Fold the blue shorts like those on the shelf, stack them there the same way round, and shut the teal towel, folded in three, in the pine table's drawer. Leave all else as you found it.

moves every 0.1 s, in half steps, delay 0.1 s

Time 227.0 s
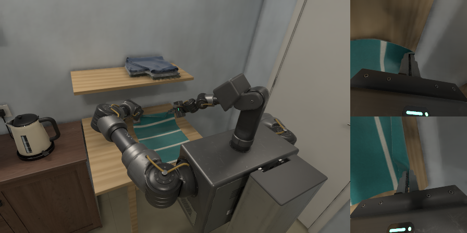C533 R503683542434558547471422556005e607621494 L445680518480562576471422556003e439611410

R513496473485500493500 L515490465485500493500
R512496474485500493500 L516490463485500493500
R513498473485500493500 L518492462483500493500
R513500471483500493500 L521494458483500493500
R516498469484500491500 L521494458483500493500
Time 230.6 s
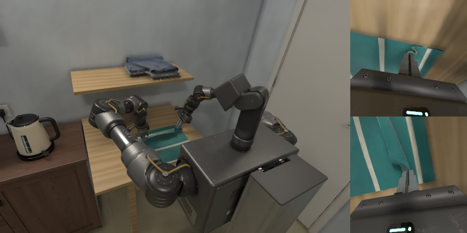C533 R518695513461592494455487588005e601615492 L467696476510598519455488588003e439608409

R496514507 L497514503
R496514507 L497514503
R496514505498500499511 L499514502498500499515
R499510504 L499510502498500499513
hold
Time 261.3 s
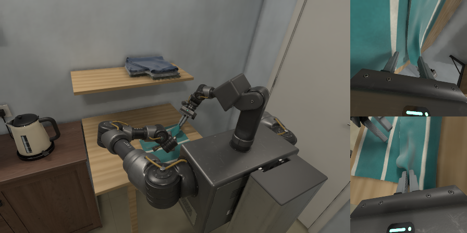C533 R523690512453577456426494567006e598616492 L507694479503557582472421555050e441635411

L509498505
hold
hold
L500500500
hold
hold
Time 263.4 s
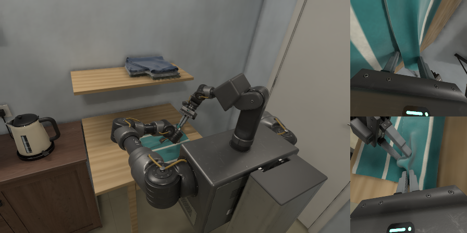C533 R523690512453576455425493566006e598615492 L514696502503556583472421554050e453635420

L494498525
L497494518
L498490514
L499484510
L500480506
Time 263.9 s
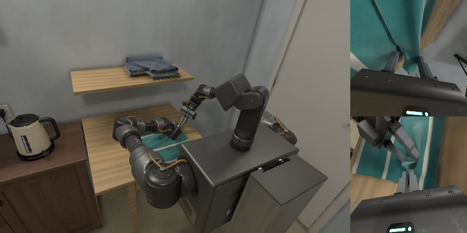C533 R523690512453576455425493566006e598615492 L513694506503556583472421554050e454633421

L501482503
L499486502
L500492500
L500496500
hold
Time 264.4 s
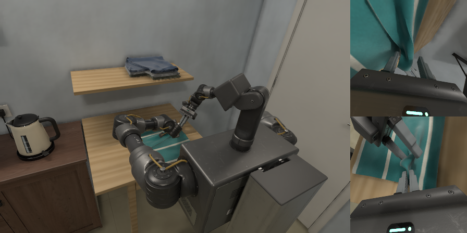C533 R523690512453576455425493566006e598615492 L513691507503556583472421554050e454632421

hold
L503496497
L504492495498500499503
L507488492
L507488490498500499492
L509490486500500500500
L509492486500500500483
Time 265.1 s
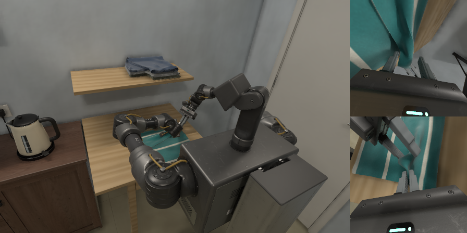C533 R523690512453576455425493566006e598615492 L514689505503557582472422555044e454631421

L507496485
L506498487500500500492
L506500487
L508502488500500500490
L505504491500500500490
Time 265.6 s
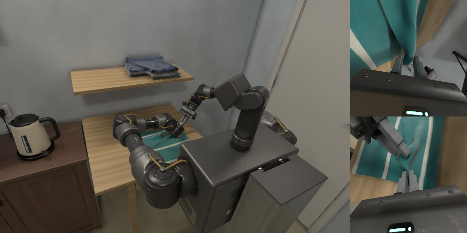C533 R523690512453576455425493566006e598615492 L516688502504556582472421555020e454632421

L504506493500500500494
L502508494
L502508492500500500492e504496501
L502508494500500500493e504496501
L504506495e502502501
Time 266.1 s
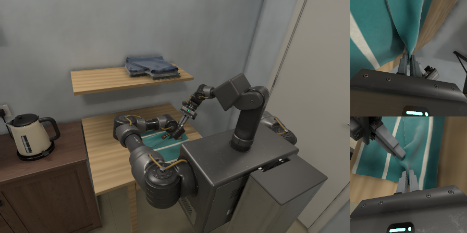C533 R523690511453576455425493566007e598615492 L517690500503556583472421555007e455632422

Le503506499
hold
L501500498500500500497
hold
L501500498
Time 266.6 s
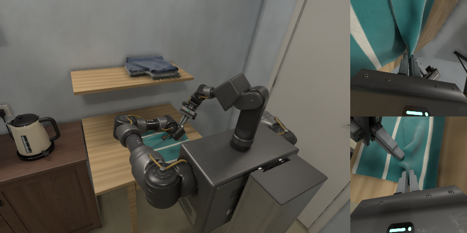C533 R523690511454576455425493566007e598615492 L517691500503556583472421555005e455633421

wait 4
R500498500500500500508
hold
hold
R500500500
R500500500500500500515
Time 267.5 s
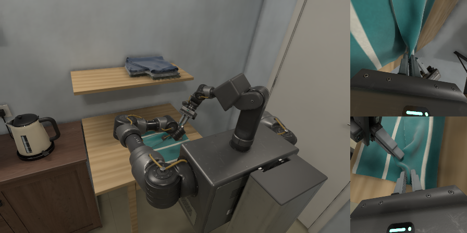C533 R523690511454576455425493566015e598615492 L517691500503556582472421555005e455633421

hold
hold
hold
R500500500500500500512
hold
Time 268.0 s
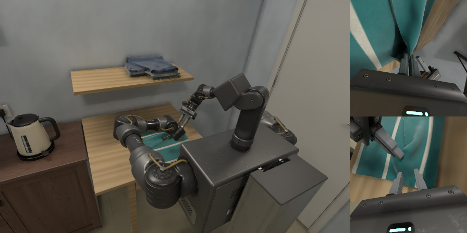C533 R523690512454576455425493566036e598615492 L517691500503556582472421555005e455632421

hold
hold
R502496501
R503490505
R505482510500500500505
R508474515
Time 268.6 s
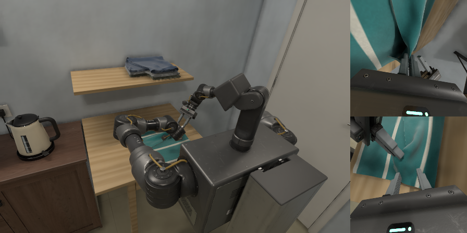C533 R524688512454576455425493566042e598614492 L517691500503556583472421555005e455632421

R514470517
R518468516500500500497
R523472513500502500500
R526478512502506501500
R530488503502510501500
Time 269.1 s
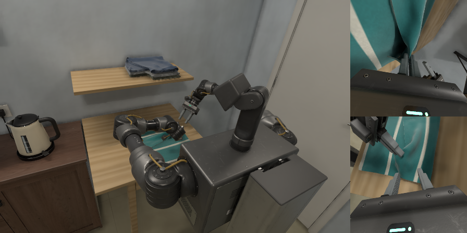C533 R528682516453576456426493567044e600610492 L517691500503556583472421555005e455632421

R535492494504516499500e579502510
R541494481506522500500e607510506
R549494469506524502500e628510500
R554494460506524502500e632512493
R553494456506522502500
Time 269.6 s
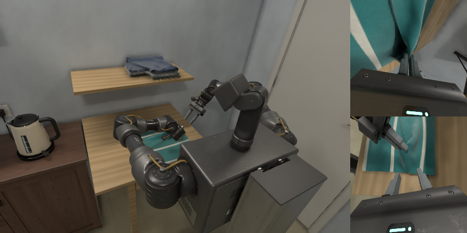C533 R538681512446578468438489578044e625611493 L517691500503556582472421555005e455633421

R546496460506518502500
R536498465504514501500
R524500476
R512500487500504500500
hold
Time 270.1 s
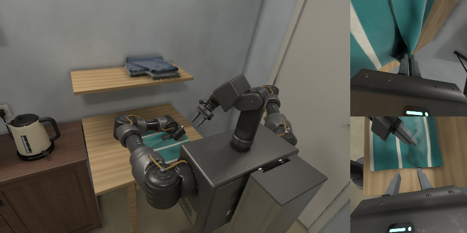C533 R546680505442578477447486584044e641613491 L517691500503556583472421555005e455633421

hold
hold
L505500497
L511500493501500498500
L518500491502498494500
L521500488500498492500
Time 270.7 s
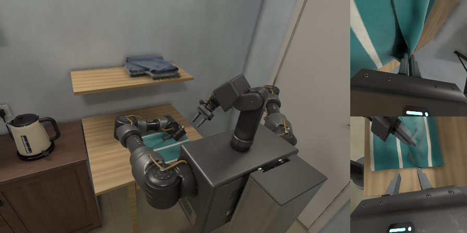C533 R546680505442578477447486584044e641613491 L519691499504556583470422554005e455634422

L525502487501498490500
L525502487501498490500
L523504488501498490500
L518504489501498490500
L514504490502498492500e503504499
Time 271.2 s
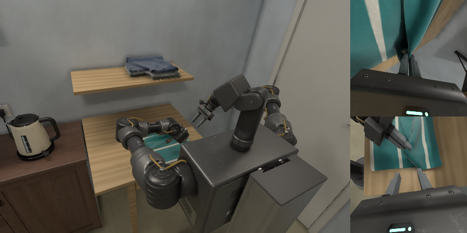C533 R546680505442578477447486584044e641613491 L525692496507555583463424553005e457637422

L511506491
L509510492501500498500
L506516494
L504516495
L503514497
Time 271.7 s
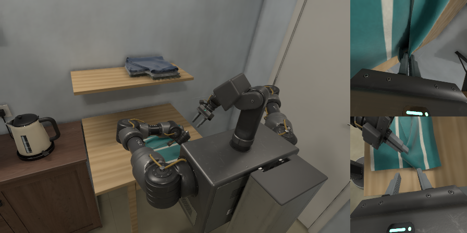C533 R546680505442578477447486584044e641613491 L526694495508554584462424553005e457639422

L503512497
L503510499
hold
hold
hold
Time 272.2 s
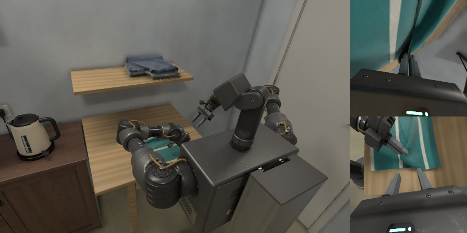C533 R546680505442578477447486584044e641613491 L527696495508554584462424553005e458640422

R502500494500500500488 L497494503501500498515
R504500489499500497500 L494490506501500498527
R504500480499502496500 L493486508
R506500475 L493486508
R508500469501502496500 L497488501
R508500467500502494500 L500488494
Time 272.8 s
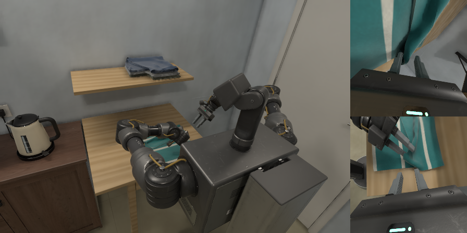C533 R547680501444579477448487584032e643613490 L526694496508554584461424552032e457638421

R506500466500504494500 L505488483
R506502466500504494500 L505484478
R506502468500504494500 L504482472
R508502469500502494500 L503480470e497496501
R505502470500502494500 L502482467
